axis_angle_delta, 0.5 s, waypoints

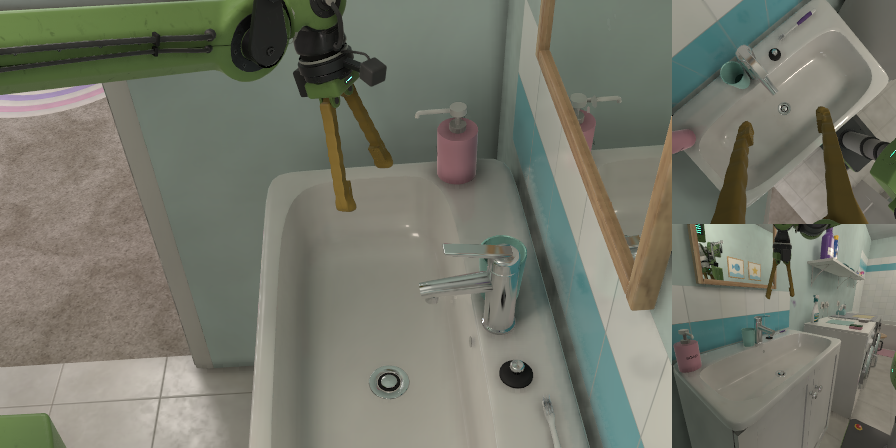R 610 334 410, 22 -23 -95, -49 -87 10, 96. Camera 611 -486 1108, -4 73 -69, 100 -2 -8

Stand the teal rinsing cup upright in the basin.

position: 9.3 3.8 -6.1; rotation: -0.31 -0.48 -0.82 21.4
